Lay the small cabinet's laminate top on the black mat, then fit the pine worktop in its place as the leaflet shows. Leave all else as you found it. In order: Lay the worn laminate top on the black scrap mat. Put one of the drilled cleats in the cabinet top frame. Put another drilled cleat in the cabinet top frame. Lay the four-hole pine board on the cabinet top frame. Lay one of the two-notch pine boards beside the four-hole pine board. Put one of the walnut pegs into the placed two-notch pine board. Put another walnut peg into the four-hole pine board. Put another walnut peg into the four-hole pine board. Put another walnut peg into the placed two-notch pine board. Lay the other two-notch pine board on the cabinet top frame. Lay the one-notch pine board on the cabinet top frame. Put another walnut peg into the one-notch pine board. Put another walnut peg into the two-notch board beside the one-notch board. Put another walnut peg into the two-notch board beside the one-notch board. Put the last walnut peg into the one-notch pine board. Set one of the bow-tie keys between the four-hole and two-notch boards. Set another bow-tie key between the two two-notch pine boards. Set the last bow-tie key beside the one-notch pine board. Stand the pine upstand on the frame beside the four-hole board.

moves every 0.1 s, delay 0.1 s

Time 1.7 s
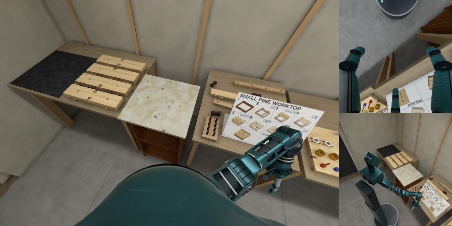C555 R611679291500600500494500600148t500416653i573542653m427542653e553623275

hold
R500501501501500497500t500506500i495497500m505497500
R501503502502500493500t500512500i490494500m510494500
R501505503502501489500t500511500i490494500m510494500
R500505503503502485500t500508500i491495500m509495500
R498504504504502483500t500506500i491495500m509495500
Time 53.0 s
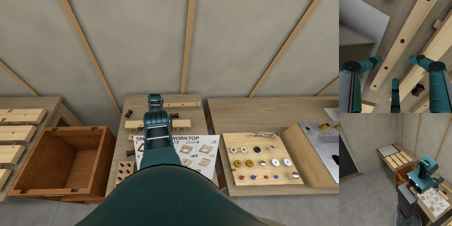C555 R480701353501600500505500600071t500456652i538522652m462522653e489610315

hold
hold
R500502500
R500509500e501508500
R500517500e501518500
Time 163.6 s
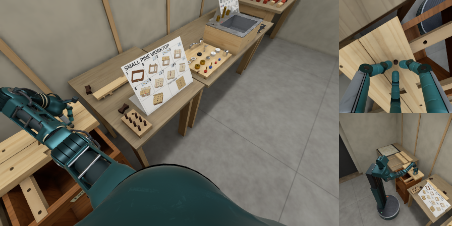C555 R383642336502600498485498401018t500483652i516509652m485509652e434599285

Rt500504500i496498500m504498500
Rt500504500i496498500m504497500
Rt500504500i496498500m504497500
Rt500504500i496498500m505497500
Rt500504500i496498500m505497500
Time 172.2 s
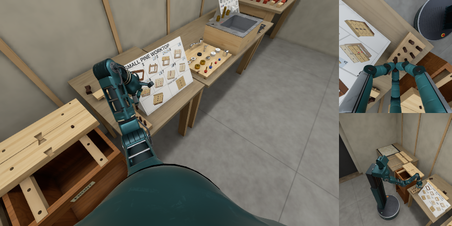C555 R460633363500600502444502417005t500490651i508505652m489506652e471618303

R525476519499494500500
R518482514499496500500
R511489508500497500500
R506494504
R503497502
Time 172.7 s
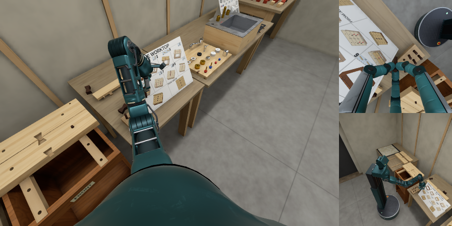C555 R471621372500600500453500412005t500490651i508505652m489506652e477610312

R501498501
Ri472485477m529482476
R500500500
hold
B499500501
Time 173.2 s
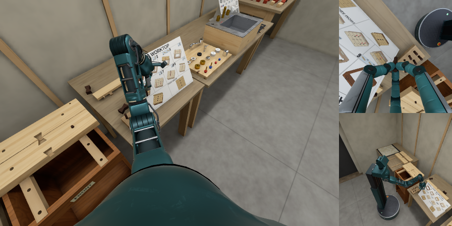C555 R472620372500600500453500412005t500490651i508505652m489506652e478609312

B492500509
B479500524
R498498497500499500500 B464499535
Ri472485477m529482476 B452499542
R499496494t499522486i472485477m529482476 B446499551
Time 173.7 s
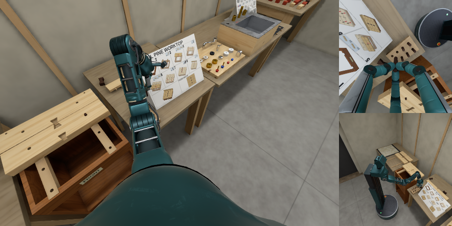C555 R472621372500600499454500411005t500490651i508505652m489506652e479609314

Rt499522486i472485477m529482476 B444499556
Rt499522486i472485477m529482475 B446499556
Rt499522486i472485477m529482475 B453499549
Rt499522486i472485477m529482476 B464500538
R501501502t499522486i472485477m529482476 B478501522
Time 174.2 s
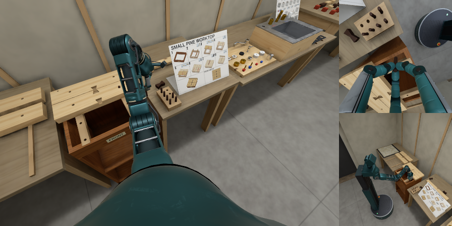C555 R471620373500600500454500411005t500490651i508505652m489506651e479609316

R502502503t499522486i472485477m529482476 B494501509
R503503505t499522486i472486477m529482476 B510501511
Rt499522486i472486477m529482476 B524502525
Rt499522486i472486478m529482476 B536503541
R496502502t499522486i472486478m529482476 B547504552
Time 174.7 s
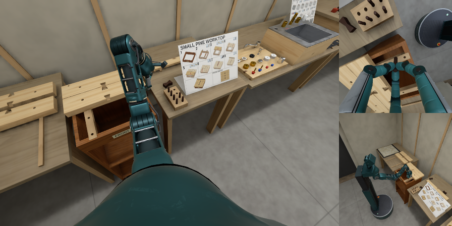C555 R472620373500600500454500411005t500490651i508505652m489506652e478610311

R496501501t499522486i472486478m529482476 B555504557
Rt499522486i472486478m529482476 B560505560
Rt499522486i472486478m529482476 B561505562
Rt499522486i472486478m529482476 B559505558
Rt499522486i472486478m529482476 B553504551
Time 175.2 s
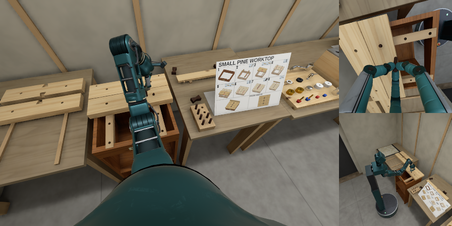C555 R471620372500600500454500411005t500490651i508505652m489506652e479609309

Rt499522486i472486478m529482476 B544503542
Rt499522486i472486478m529482476 B533502531
Rt499522486i472486478m529482476 B521502518
R503498497t499522486i472486477m529482475
Rt499522486i472486477m529482475
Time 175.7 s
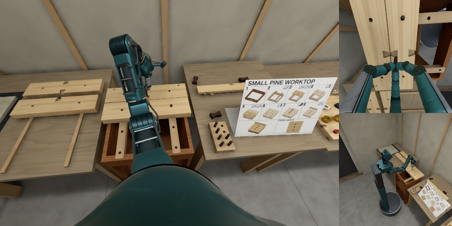C555 R471621372500600500454500411005t500490651i508505652m489506652e478609311

Rt499522486i472486478m529482476
Rt499522486i472486478m529482476
Rt499522486i471486477m529482475
Rt499522486i471486477m529482475
Rt499522486i471486477m529482475
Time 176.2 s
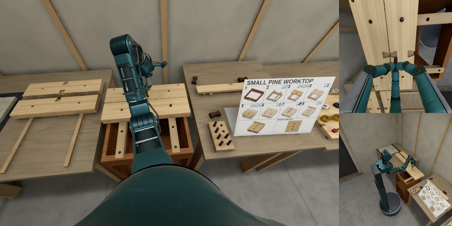C555 R472620372500600500454500411005t500490651i508505652m489506651e478609312

Rt499522486i472486478m529482476
Rt499522486i472486478m529482476
Rt499522486i471486478m529482475
R502501503500501500500t499522486i471486478m529482475 B500500500
R510502509500503500500t499522486i471486478m529482475
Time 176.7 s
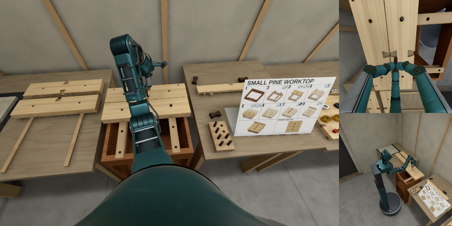C555 R472620373500600500454500411005t500490651i508505652m489506651e478609312

R519504516500505500500t499522486i471486477m529482475
R528506524500508500500t499522486i471486477m529482475
R534508530500510500500t499522486i471486477m529481475
R537508532500510500500t499522486i471486478m529481475
R536509530501510500500t499522486i471486478m529481475
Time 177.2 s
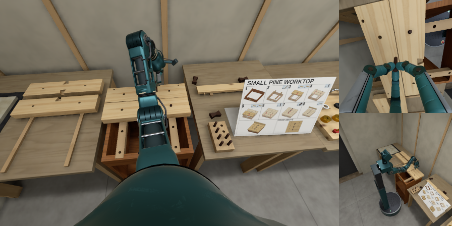C555 R485624384500600499442499418005t500490651i508505652m489506651e484605317

R532510526501510500500t499522486i471486478m529481475
R525511521501509500500t499522486i471486478m529481475
R516510514501506500500t499522486i471486478m529481475
R508508507501504500500t499522486i471487478m529481475
R503506503t499522486i471487478m529481475
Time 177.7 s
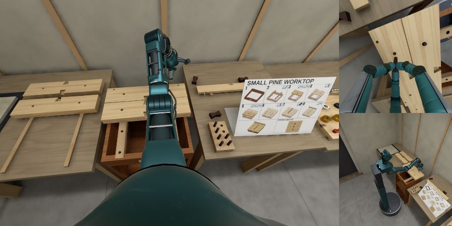C555 R498629396500600499431499428005t500490651i508505652m489506651e492596322

R501504501501501499500t499522486i471487478m529481475
Rt499522486i471487478m529481475
Rt499522486i471487478m529481475
Rt499522486i471487478m529481475
Rt499522486i471487478m529481475
R500502500t499522486i472487478m529481475
R501509499501500500500t499522486i472487478m529481475
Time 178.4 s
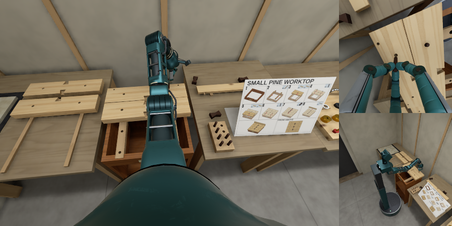C555 R499630396500600500430500429005t500490651i508505652m489506651e492597322

R502514498t499522486i472487478m529481475
R501514498501500500500t499522486i472487478m529481475
R500512499t499522486i472487478m529481475
R500508500t499522486i472487478m529481475
R500504500t499522486i472487478m529481474
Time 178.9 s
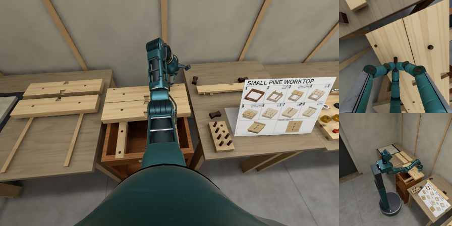C555 R500637395500600502430501429005t500490651i508505652m489506651e492601320

Rt499522486i472487478m529481474
Rt499522486i472487478m529481475
Rt499522486i472487478m529481475
Rt499522486i472487478m529481475
R500503500t499522486i472487478m529481475
R500512500t499522486i472487478m529481475
R500519499t499522486i472487478m529481475
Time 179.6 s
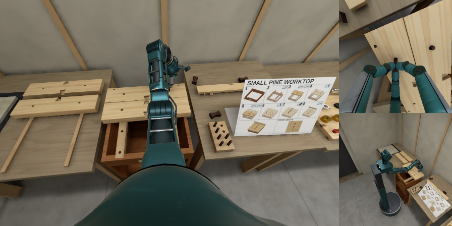C555 R500638396500600502430501429005t500490651i508505652m489506651e493602320

R500518500t499522486i472487478m529481475
R500514500t499522486i472487478m529481475
R500509500t499522486i472487478m529481475
R500505500t499522486i472487478m529481475
Rt499522486i472487478m529481475
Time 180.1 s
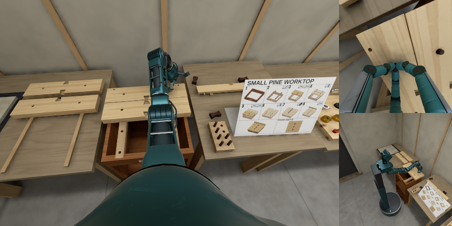C555 R500646395500600501430501429005t500490651i508505652m489506651e493605318

Rt499522486i472487478m529481475
Rt499522486i472487478m529481475
Rt499522486i472487478m529481475
Rt499515491i480491487m520487485
Rt500504498i495498497m505497497
Rt500499500i501500500m499500500
Rt500499500
Rt500498500i501501500m499500500
Rt500498499i501501499m499501499
Rt500494500i507504500m495503500
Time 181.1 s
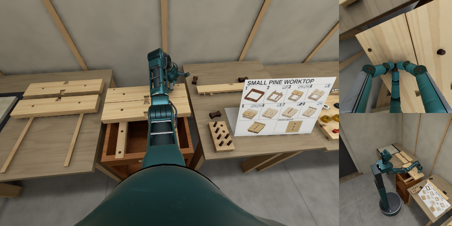C555 R500647395500600502430501429010t500487652i510506653m487508652e493605318

Rt500494500i507504500m494503500
Rt500495501m496502501
Rm499500500
hold
Rm501500500
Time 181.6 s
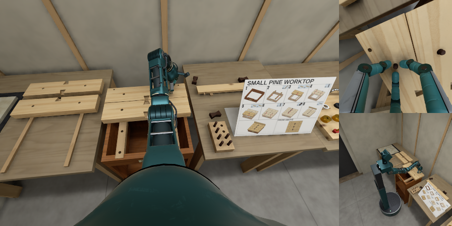C555 R500647396500600502430501429024t500480652i518510652m482510652e493605318

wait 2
R500487500
R502474498500501500500t500499500i501500500m499500500
R513469489500505500500
R526473479500509500500
R535483472499510500500
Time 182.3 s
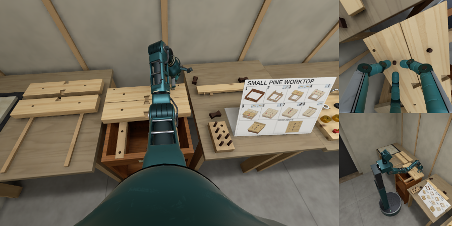C555 R504636392501600502426502433025t500479653i518510652m482510652e494604319

R540493468498510501500
R543500466498509501500
R543503465498509500500
R542505465499509500500
R542505465499509500500
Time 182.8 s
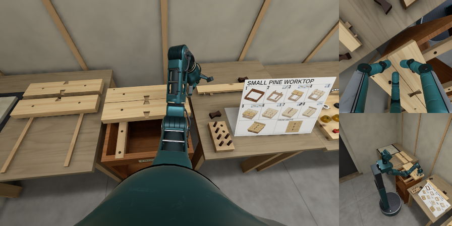C555 R525634375500600501415500447025t500479653i518511652m482511652e504614312

R542506465498509500500
R541507466498509499500
R541508466499508499500
R540510466500508500500
R536513469500509500500
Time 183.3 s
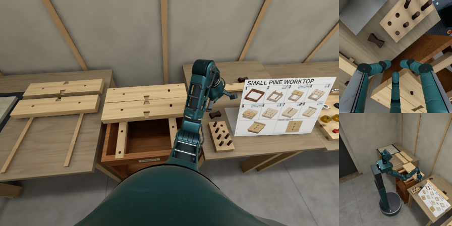C555 R548637356500600500408500461025t500479653i518511652m482511652e516623303

R531516473499509500500
R521516482499507500500
R511514491500504500500
R504510496500502499500
R501506498
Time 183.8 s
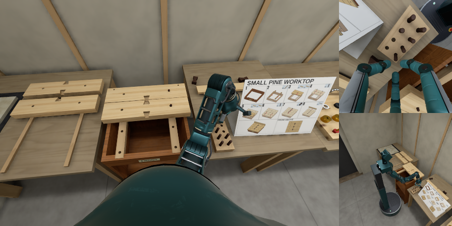C555 R560645345499600500404500473025t500479653i518511652m482511652e522628294

hold
hold
hold
R500508500
R499517500
R499520500
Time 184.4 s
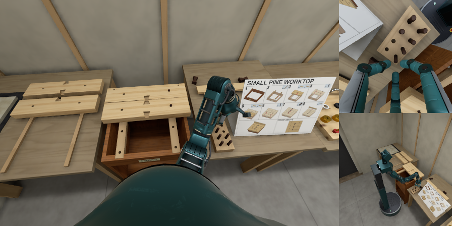C555 R560647345500600500404500473025t500479653i518511652m482511652e522630293

R500518500
R500514500
R500510500
R500505500
hold
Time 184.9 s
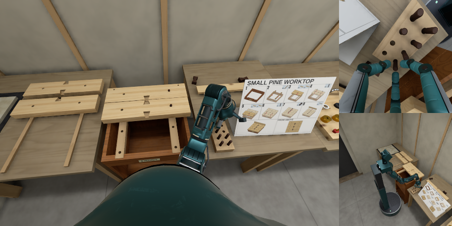C555 R560656345500600500404500473025t500479653i518511652m482511652e520633289

R500500500
Rt500503500i498499500m502499500
Rt500505500i496498500m504498500
Rt500505500i496498500
Rt500505500i496498500m504498500
